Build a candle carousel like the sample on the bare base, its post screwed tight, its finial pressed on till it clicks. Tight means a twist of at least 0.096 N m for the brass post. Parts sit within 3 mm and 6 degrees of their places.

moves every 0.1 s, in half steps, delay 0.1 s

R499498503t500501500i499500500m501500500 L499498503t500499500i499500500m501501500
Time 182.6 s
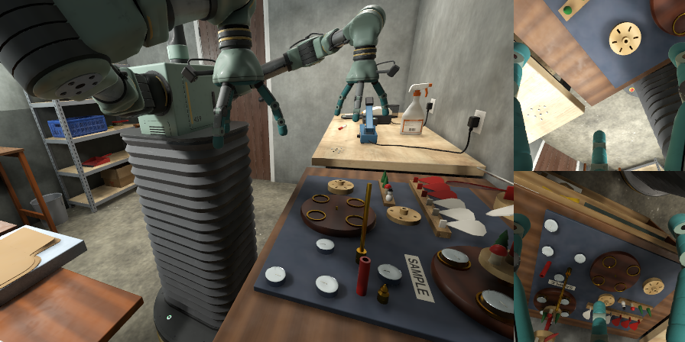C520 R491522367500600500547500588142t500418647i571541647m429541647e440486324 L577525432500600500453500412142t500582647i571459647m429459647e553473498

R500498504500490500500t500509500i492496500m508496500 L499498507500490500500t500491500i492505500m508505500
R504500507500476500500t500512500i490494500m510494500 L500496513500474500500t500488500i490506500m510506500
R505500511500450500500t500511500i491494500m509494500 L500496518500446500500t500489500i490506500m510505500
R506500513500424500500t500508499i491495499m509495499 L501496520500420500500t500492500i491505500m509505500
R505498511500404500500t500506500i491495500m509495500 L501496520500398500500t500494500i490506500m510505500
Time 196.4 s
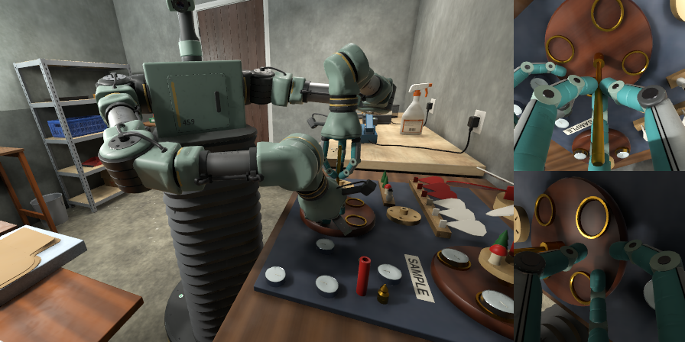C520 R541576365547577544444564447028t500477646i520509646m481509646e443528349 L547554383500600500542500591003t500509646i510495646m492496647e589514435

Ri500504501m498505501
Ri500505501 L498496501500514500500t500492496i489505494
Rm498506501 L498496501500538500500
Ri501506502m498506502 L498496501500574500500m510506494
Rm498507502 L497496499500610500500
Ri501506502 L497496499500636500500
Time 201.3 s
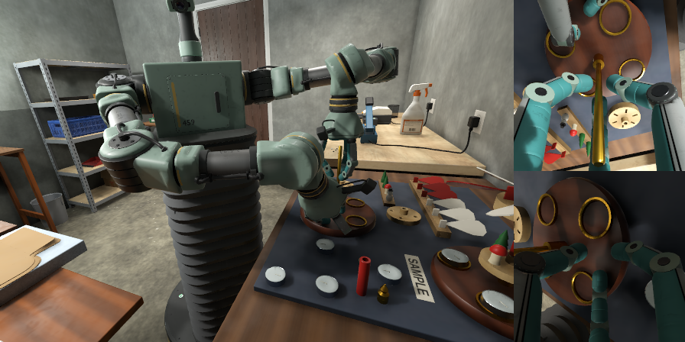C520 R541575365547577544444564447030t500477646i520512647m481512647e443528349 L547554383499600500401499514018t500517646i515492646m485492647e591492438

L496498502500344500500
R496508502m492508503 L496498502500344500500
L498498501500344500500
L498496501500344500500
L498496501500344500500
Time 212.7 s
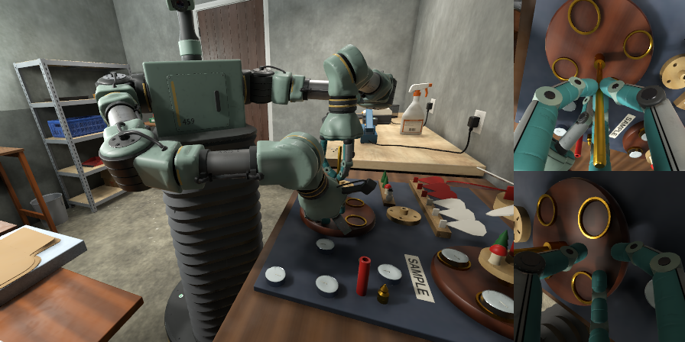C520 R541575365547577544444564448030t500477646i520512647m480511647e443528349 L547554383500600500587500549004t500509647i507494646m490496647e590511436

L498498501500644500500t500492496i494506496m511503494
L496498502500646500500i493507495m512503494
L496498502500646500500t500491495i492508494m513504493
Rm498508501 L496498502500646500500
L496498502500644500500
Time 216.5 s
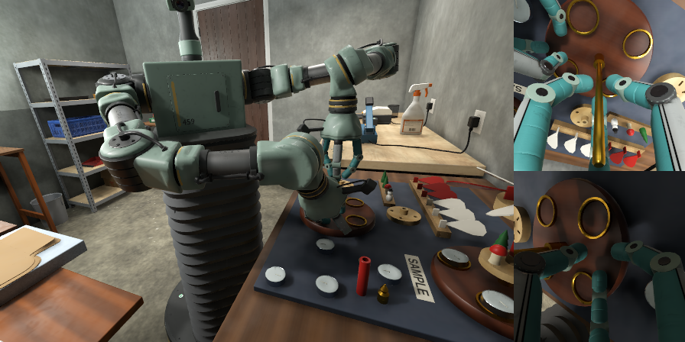C520 R541575365547577544444564447030t500477646i520511647m481511646e443528349 L546555383500600500439500579017t500517647i514492646m485491647e590489438

L498498501500354500500
L498498501500346500500
L498498501500346500500
L498496501500344500500
Ri505506502 L498498501500344500500
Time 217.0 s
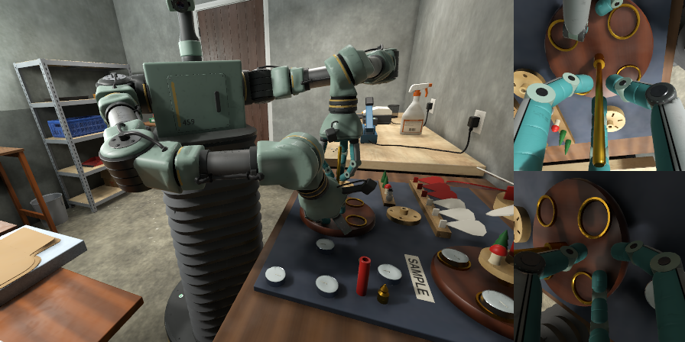C520 R541575365547577544444564447030t500477646i520511647m481511646e443528349 L546555383500600500400500492017t500517647i514492646m485491647e591493437

Rm493509503 L498498501499344498500
L496498502500344500500
L496498502500344500500
L496498502500344500500
L498498501500344500500e496518493
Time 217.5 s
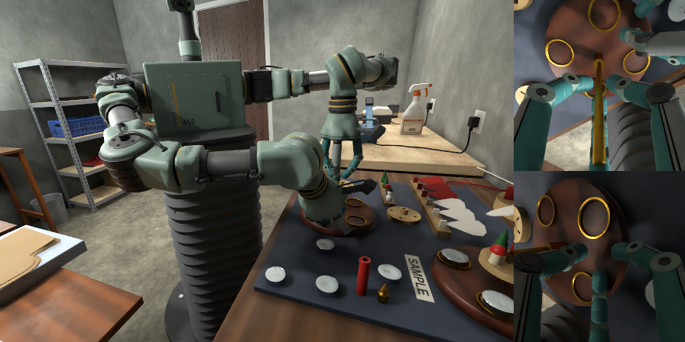C520 R541575365547577544444564447030t500477646i520511647m481511646e443528349 L546554383500600500463500407017t500517647i514492646m485491647e591498437

L498498501500346500500
L497496499500346500500
L498498501500344500500
Rm492509503 L498498501500344500500
L498498501502344499500
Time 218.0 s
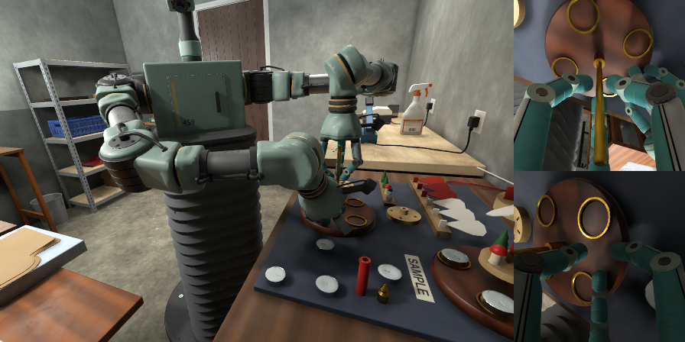C520 R541575365547577544444564447030t500477646i520511647m481511646e443528349 L546554383500600500566500425017t500517647i514492646m485491647e591502437

L498498501502344499500
L498498501500344500500
L498498501500344500500
L496498502500346500500
L496498502500348500500t500499499m501501499
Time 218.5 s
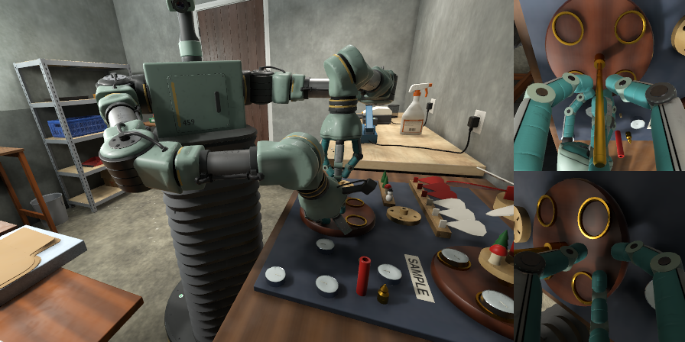C520 R541575365547577544444564447030t500477646i520511647m480511646e443528349 L547555383500600500596500527017t500517647i514492646m485491647e591509436

L497498499500364500500t500496498i496502498m505503497
L498496501500388500500t500497500i498501500m503502500
L498496501500428500500t500497501i497502501m503502501
Rm492510503 L498498501500462500500t500497501m502501501
Lt500496500i497502500m504502500
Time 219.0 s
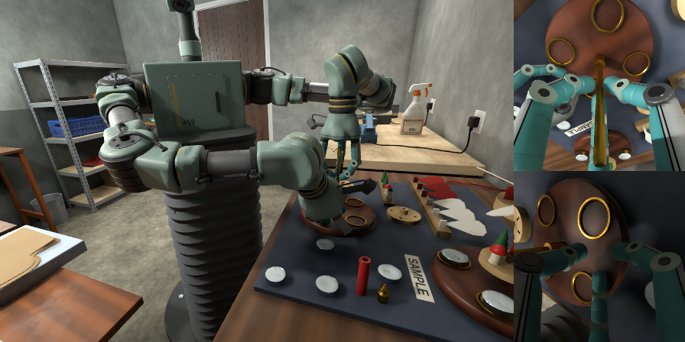C520 R541575365547577544444564447030t500477646i520512647m480511646e443528349 L546554383500600500539500592011t500513646i512493646m488493646e590514435

Ri506506502 Lt500495500i495503500m505503500
Rm491509503 Lt500499500
Li499500500m501501500
Lt500496497i496503496m505503496
Lt500492496i492505494m509505494
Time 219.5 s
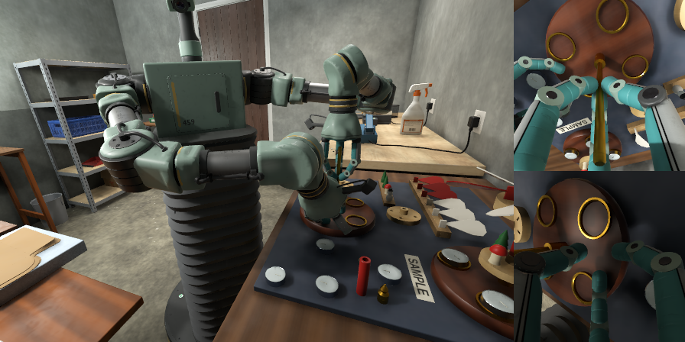C520 R541575365547577544444564447030t500477646i520512646m480512646e443528349 L547554383500600500533500594005t500511647i509495647m491495648e589514435

Lt500490495i489506493m512507492
L496496502500504500500
L496496502500526500500
L496496502500554500500
L498496501500590500500
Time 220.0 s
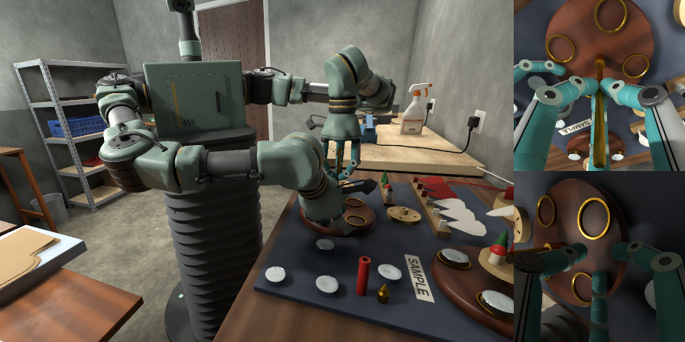C520 R541575365547577544444564447030t500477646i520512646m480512646e443528349 L546555383500600500540500592003t500510646i508495646m492495646e589514435

Ri505505503 L498496501500618500500
L498496501500634500500
L498496501500642500500i492508495m512505494
L498496501500644500500
L498496501500644500500
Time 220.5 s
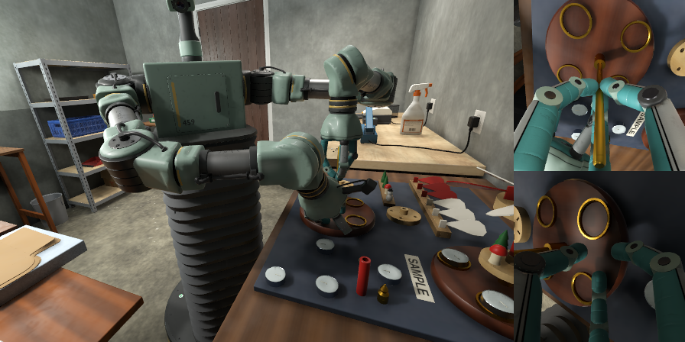C520 R541575365547577544444564447031t500477646i520512647m479512647e443528349 L546555383500600500595500530003t500510646i508495646m491496647e590509436

L498498501500644500500
Rm493509503 L498498501498646501500
L498498501498646501500
L498498501500646500500
L497498499500644500500
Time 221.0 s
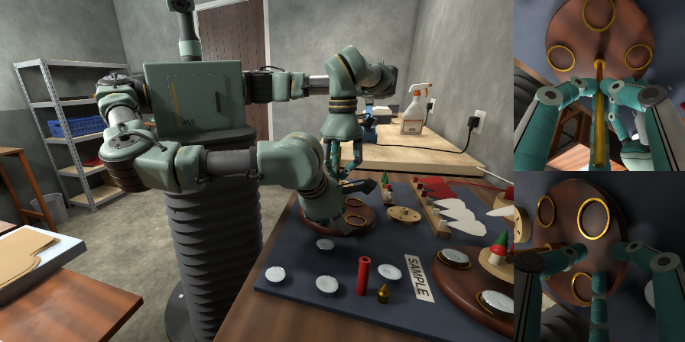C520 R541575365547577544444564447031t500477646i520512647m479512647e443528349 L546555383500600500574500433003t500510646i508495646m491496647e591504437

L497498499500644500500
Rm494509503 L498498501500644500500
Ri506506502 L498498501498646501500i492509494m512504493
L498498501500646500500
L498498501500646500500
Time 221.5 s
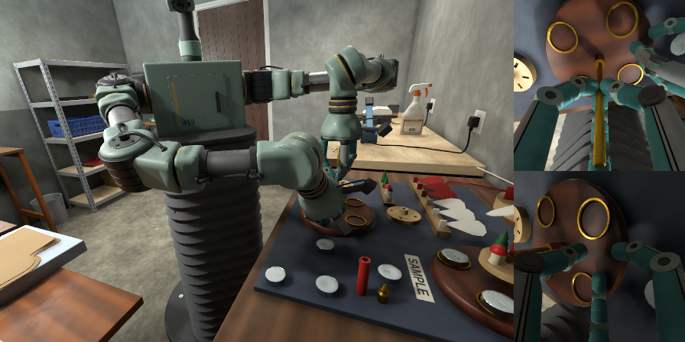C520 R541575365547577544444564447031t500477646i520512647m479512647e443528349 L546555383500600500481500402003t500510646i508495646m492496647e591499437

L498498501500644500500
L498496501500644500500
Ri506505502 L498498501500644500500
L498498501500646500500
Rm494509503 L498498501498646501500
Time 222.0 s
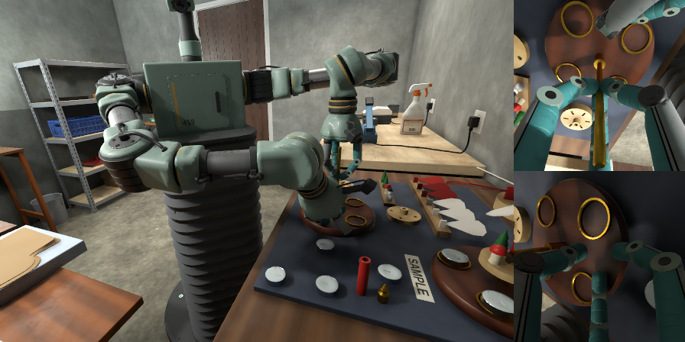C520 R541575365547577544444564447031t500477646i520512647m479512647e443528349 L547555383500600500406500466003t500510646i508495646m492496646e591495437

L498498501500646500500e497476499
Rm495509504 L498498501500644500500
Ri505505502 L496498502500642500500
L498498501500624500500
Rm494509503 L498498501500600500500
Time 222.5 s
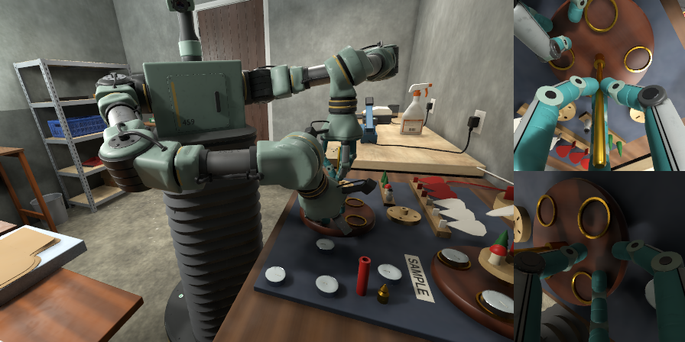C520 R541575365547577544444564448031t500477646i521512647m480511647e443528349 L547555383500600500422500563003t500510646i508495646m492495646e590490438

L498498501500564500500
Ri503505501 Lt500494497i494507495m509503495
Lt500498499i498502499m503501499
Rm494510502 Lt500501500i501500500m499500500
Lt500502500i502499500m498499500
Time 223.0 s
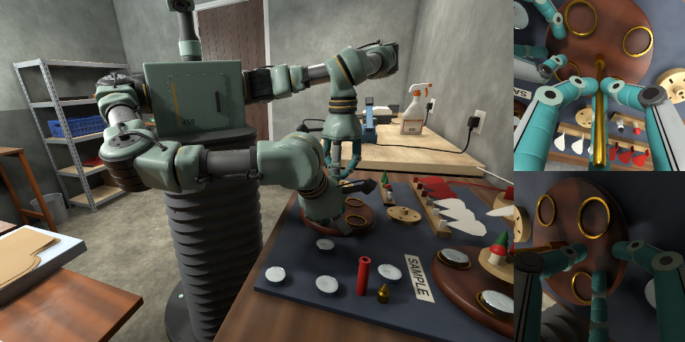C520 R541575365547577544444564448031t500477646i522512647m480511647e443528349 L547555383500600500450500586006t500511647i509494647m490495647e590489438

Ri502505502 Lt500503500i503499500m498498500
Lt500504500i504498500m497498500
Ri502505502 Lt500505500i505498500m496497500
Ri502505502
hold
Ri501504502m495510502
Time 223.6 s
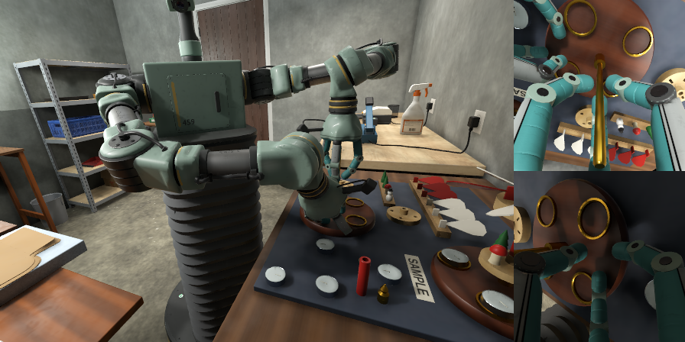C520 R541575365547577544444564447031t500477646i521512647m479512647e443528349 L547555383500600500450500586017t500517646i514492646m486492647e590489438

Rm496510502
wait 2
L496496502500470500500
Rm497509502 L496496502500438500500
Ri501504501 L496496502500398500500
L498498501500370500500
L498498501500354500500
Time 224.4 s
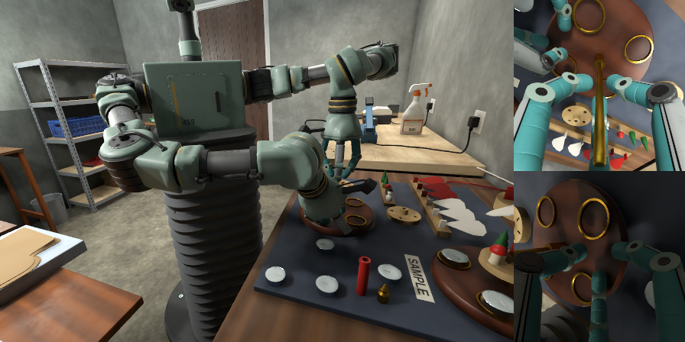C520 R541575365547577544444564447031t500477646i520512647m479512647e443528349 L546555383500600500428500569018t500517646i515492646m485492647e590490438

L498498501500346500500
Rm498509502 L498498501500344500500
L498498501500344500500e501518497
Ri501505500 L498498501500344500500
L498498501500344500500
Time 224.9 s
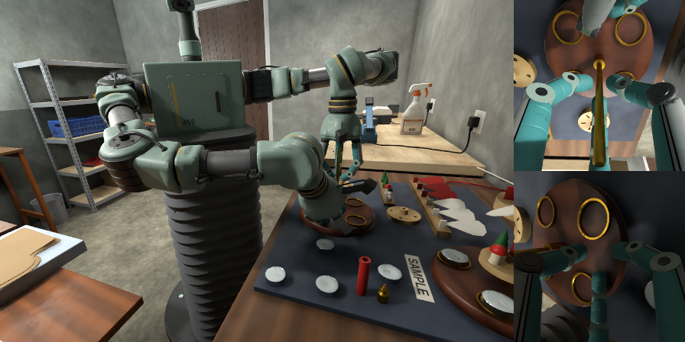C520 R541575365547577544444564448031t500477646i520511647m479512647e443528349 L546555383500600500405500470018t500517646i515492646m485492647e591494438

L496498502500344500500
Rm498509502 L498498501500346500500
Ri500504501 L498498501500346500500
L498498501500344500500
Rm499509502 L498498501500344500500
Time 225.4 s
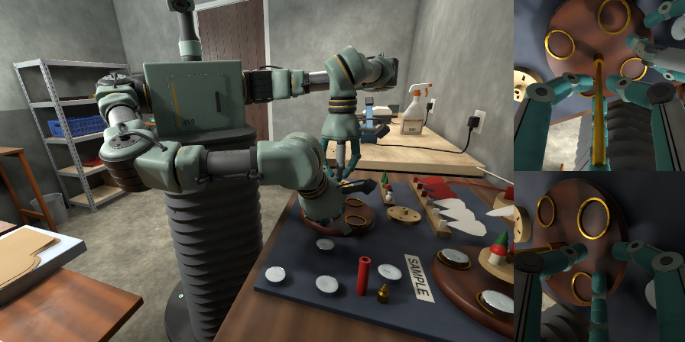C520 R541575365547577544444564448031t500477646i521512646m479511647e443528349 L546555383500600500484500401018t500517646i515492646m485492647e591499437

L496498502500344500500
L498496501502344499500
L498496501502344499500
L498498501500344500500
Ri499504501 L498498501500346500500
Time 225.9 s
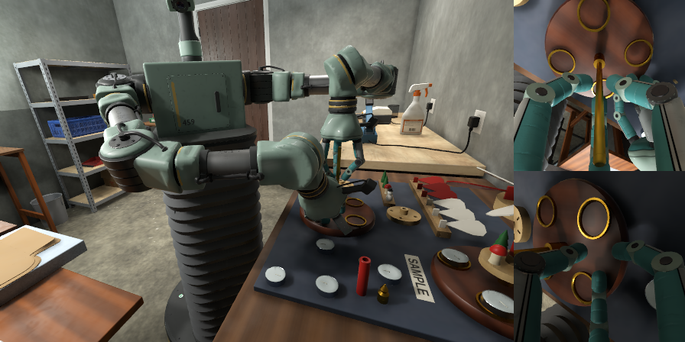C520 R541575365547577544444564448031t500477646i521512646m480511647e443528349 L546555383500600500582500442018t500517646i515492646m485492647e591504437

L496498502500346500500
L498498501500346500500e497524495
Rm499510501 L497498499500344500500
L498498501500348500500t500497500i498501500m502501500
L497496499500364500500t500497499i496502498m504502498
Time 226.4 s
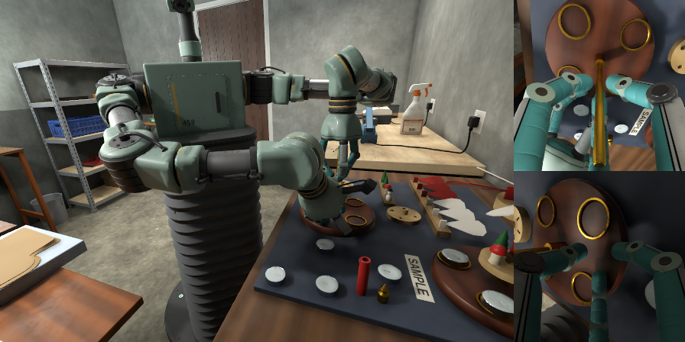C520 R541575365547577544444564447031t500477646i520512647m480511647e443528349 L546555384500600500588500547018t500517646i515492646m485492647e590510436

L498498501500388500500t500497500i497501500m503502500
Rm500510502 L498498501500426500500t500496500i496502500m504502500
hold
Lt500496500i497502500m504502500
Rm500509502 Lt500496500i496502500m504502500
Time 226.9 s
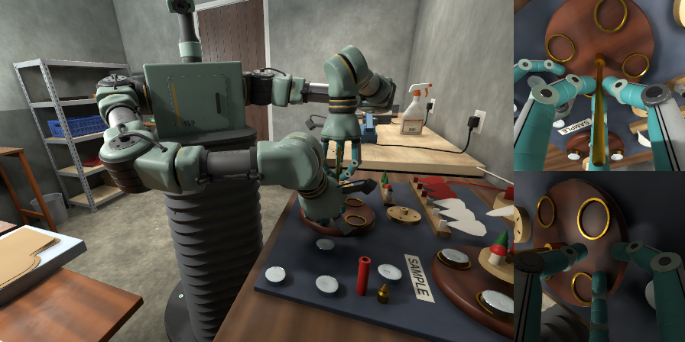C520 R541575365547577544444564448031t500477646i520512647m480512646e443528349 L547555383500600500534500594008t500512646i510494646m490494647e590514435

Ri499504501 Lt500497500i501500500m502501500
Lt500498498i496502497m504502497
Lt500495497i492505495m508505495
L498498501500504500500t500494496i490506495m509506494
L496498502500526500500i491505495
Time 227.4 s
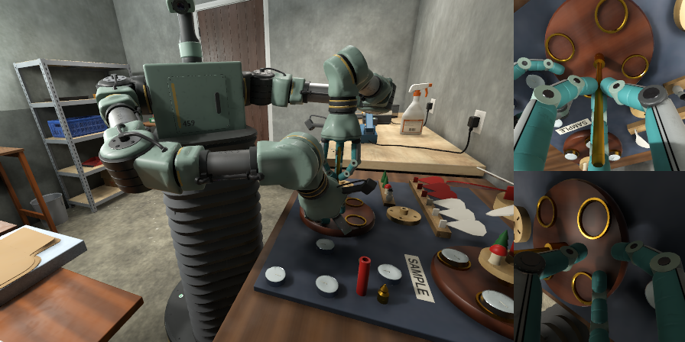C520 R541575365547577544444564448030t500477646i520512647m480512647e443528349 L547555383500600500534500594004t500510646i509495646m492495646e590514435

Ri500504501 L496498502500552500500t500494497
L498498501500590500500m509504495
L498496501500618500500t500493497
L498496501500636500500i493506495m510504494
L498498501500642500500t500493496m511503494
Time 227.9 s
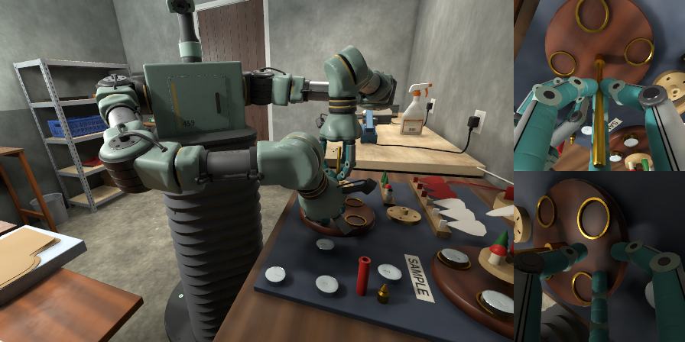C520 R541575365547577544444564448030t500477646i520512647m480512647e443528349 L546555383500600500576500565003t500510646i508494646m491496646e590511436

L498498501500644500500i493507495
L498498501500644500500
L498496501500644500500
L498496501500644500500
L498496501500644500500
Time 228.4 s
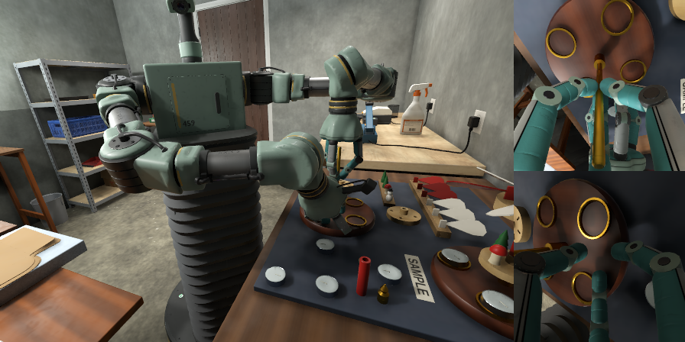C520 R541575365547577544444564447030t500477646i520511647m480512647e443528349 L546555383500600500595500469003t500510646i508494645m491496646e591506436

L498496501498646501500
L496498502498646501500i493508495m512502494
L498498501498646501500
L496496502499644498500
L498496501499644498500
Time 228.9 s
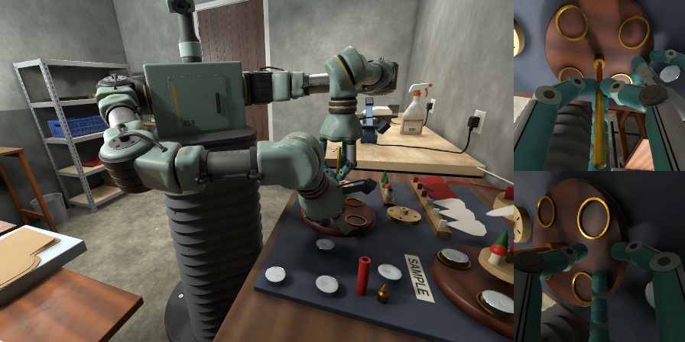C520 R541575365547577544444564447030t500477646i520511647m480512647e443528349 L546555383500600500522500402003t500510646i508495645m491496646e591501437

L498498501500644500500
L498498501500646500500
L498498501500646500500
Ri501504500 L498496501500646500500
L498496501500644500500e496472497
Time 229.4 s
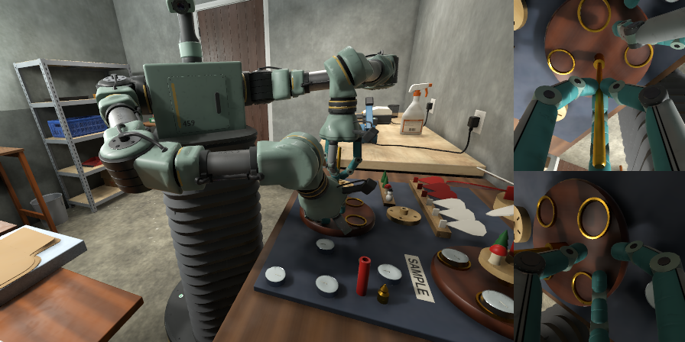C520 R541575365547577544444564447030t500477646i520511647m480512647e443528349 L546555383500600500427500431003t500510646i508495646m491496646e591496437

L498498501500644500500
L498498501500644500500
L496498502500646500500i493509495m512502494
Ri500504501 L496496502500646500500
L498498501500642500500
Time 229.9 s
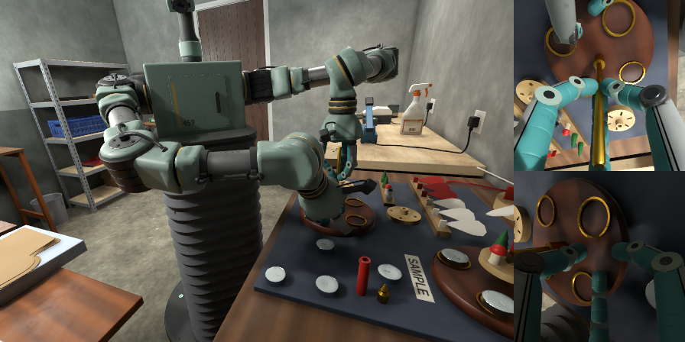C520 R541575366547577544444564448030t500477646i520512646m481511646e443528349 L546555383500600500404500527003t500509646i508494646m491496646e591491438

L498498501500624500500
L498498501500600500500
Rm498509502 L498498501500564500500i495512495m512499495
Lt500495498i496510496m509499496
L496496500500512500500t500498499i499504499m503499499
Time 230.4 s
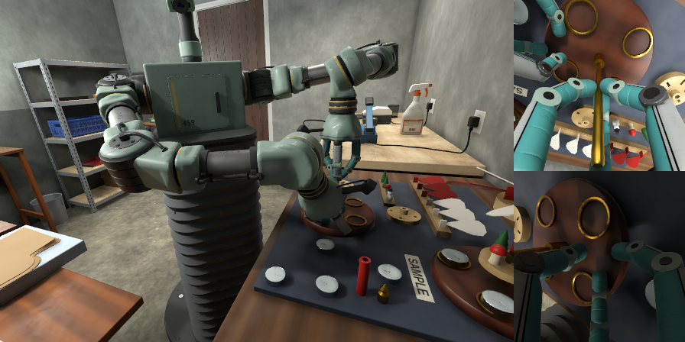C520 R541575366547577544444564448030t500477646i520512646m481512647e443528349 L547555383500600500447500585003t500509645i507492646m492498645e590489438

Lt500501500i501500500m499499500
Lt500502500i502499500m498499500
Ri500503502 L498498501t500503500i504499500m498498500
Lt500504500i504499500m497498500
Lt500503500m498498500
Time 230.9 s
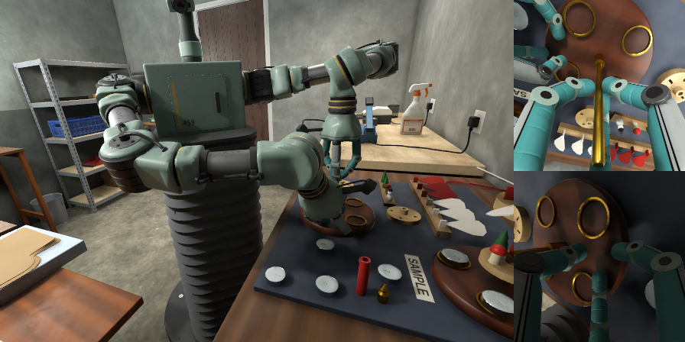C520 R541575365547577544444564447030t500477646i520511647m480511647e443528349 L546555383500600500450500587009t500512646i509491646m489497646e590488438

Rm498509502 Lt500502500i503499500m497497500
Ri501504501 Lt500502500i503500500
Li503501501m498497501
Rm497509502 Lt500502501
hold
Lm500499500
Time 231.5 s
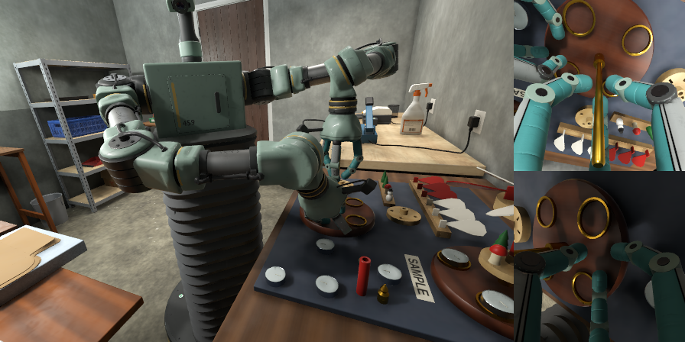C520 R541575365547577544444564447030t500477646i519511647m480512647e443528349 L546555383500600500450500586018t500517647i515491647m485492646e590489438

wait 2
L498498501500486500500t500505500i505498500m495497500
Ri502505500 L498498501500470500500
L498498501500442500500
L498498501500418500500
L498496501500398500500
Rm496509502 L498496501500388500500
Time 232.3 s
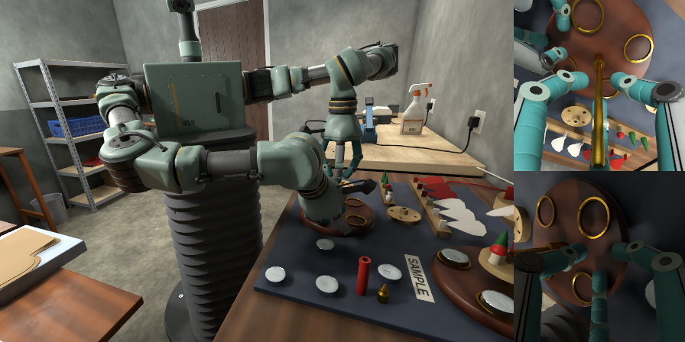C520 R541576365547577544444564447030t500477646i520512646m481511646e443528349 L547555383500600500429500570028t500522647i519489647m481489646e590490438

L496498502500384500500
L496498502500384500500
Ri502504502 L496498502500384500500
L498496501498382501500
L498498501495382504500e506516513
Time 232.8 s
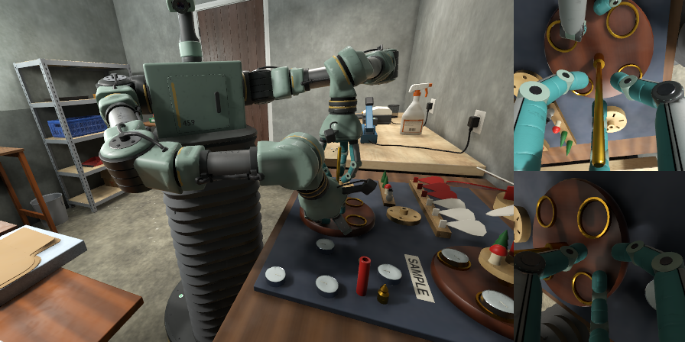C520 R541576365547577544444564448030t500477646i520512646m480512646e443528349 L546555383500600500400500497028t500522647i519489647m481489646e591493438

Rm496509503 L499498503491382509500
Ri502504502 L499498503486384516500
L500500504481384520500
L501498506480384528500
L501498506478384533500
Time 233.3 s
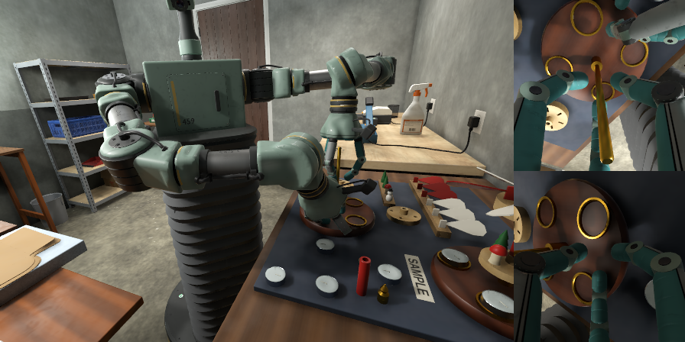C520 R541575365547577544444564448030t500477646i520512646m480512646e443528349 L546555383495599491436490424028t500522647i519489647m481489646e593498444

L501500506479386539500
Ri503504502m495509503 L501502506482388545500
L501508506484392550500
L501516506486398554500
L501526506486418549500
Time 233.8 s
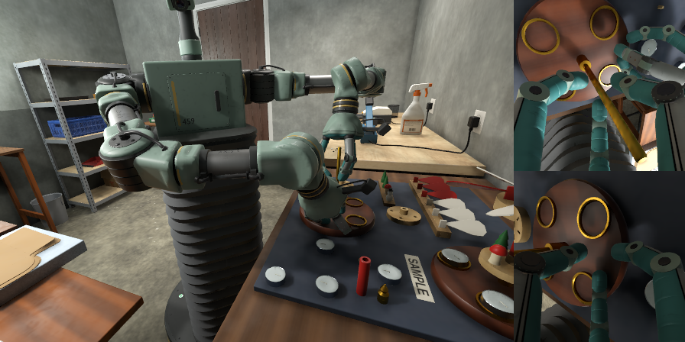C520 R541575365547577544444564448030t500477646i519512647m480512647e443528349 L547556384484594469515471406028t500522647i519489647m481489646e594504461

L500536504486442540500
L498542505488468526500
L497546504491486513500
L497542504494496505500
Ri504504502 L498536501
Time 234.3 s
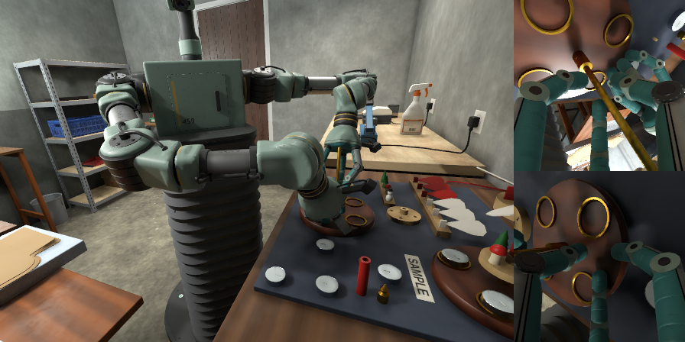C520 R541575365547577544444564448030t500477646i519512647m480512647e443528349 L547563384476585453558473423028t500522647i519489647m481489646e593506474

L499526503
L498516501
Ri504504502 L498508501
hold
L498500501
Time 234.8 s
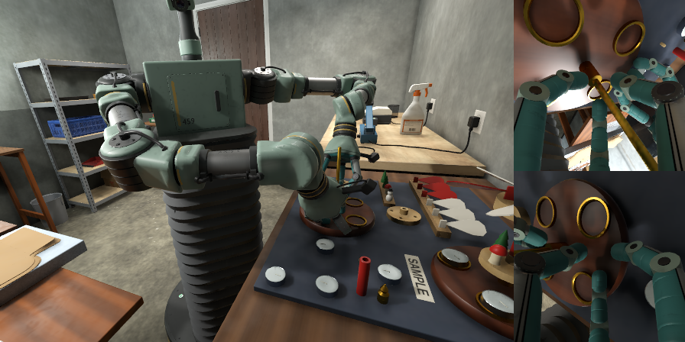C520 R541575365547577544444564448030t500477646i520511647m480511647e443528349 L547569384476584451559473424028t500522647i519489647m481489646e593507475

Rm494510502
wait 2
Ri505504502 L498508501
L497518499
L497526499
Rm494510503 L497526499
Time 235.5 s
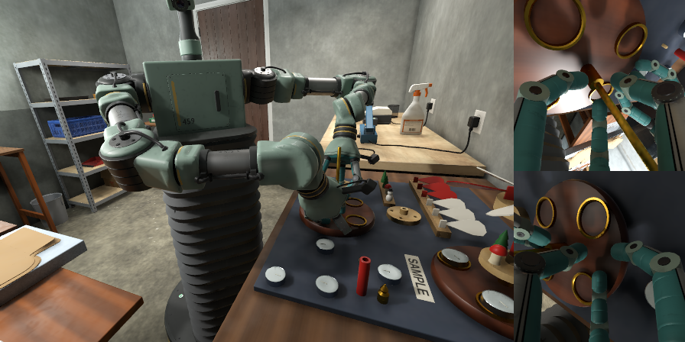C520 R541576365547577544444564448030t500477646i520511647m480512646e443528349 L547570384476584451559473424028t500522647i519489647m481489646e593508474

L498518501
hold
hold
Lt500495500i496502500m504502500
Ri505505502 Lt500494500i495502500
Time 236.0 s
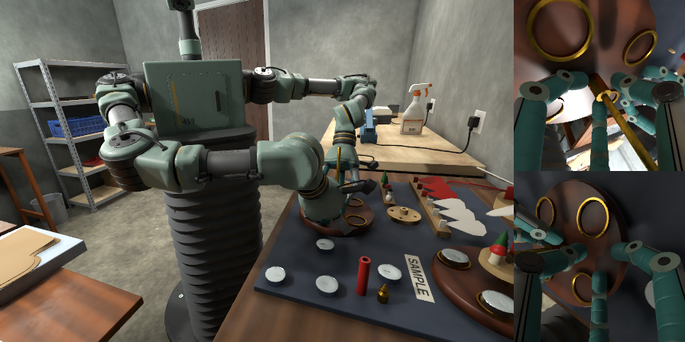C520 R541576365547577544444564448030t500477646i520511647m480512646e443528349 L547574384475584451559473424028t500522647i519489647m481489646e593509474

Li495503500m504502500
Rm494510504 Lt500494500i495503500m504502500
Lt500499500i495503500m504502500
Lt500498499i498501499m501500500
Ri505505502 Lt500489494i487508492m512507493
Lt500480489i476514483m523513484
Lt500474484i469518475m530518476
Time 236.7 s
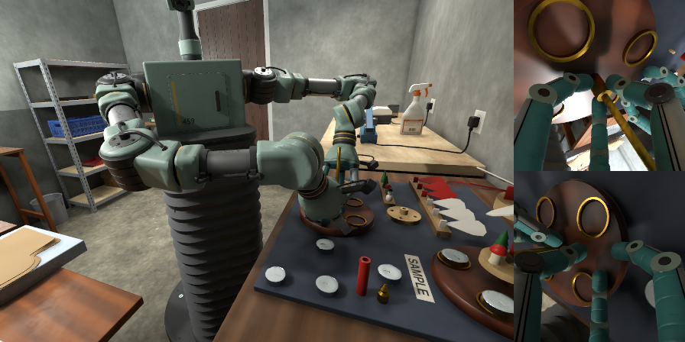C520 R541575365547577544444564448030t500477646i520511647m481512647e443528349 L547574384476584451559473424016t500516647i514492647m485492647e593509474

L498496501500506500500i470517476m529517477
Rm493510503 L497496499498514501500t500478487i473516480m527515481
L499496498498526501500t500483491i478513485m521512486
L499496498498534501500t500482490i477514484m523513485
L501496497498540501500t500479488i475516481m526515482
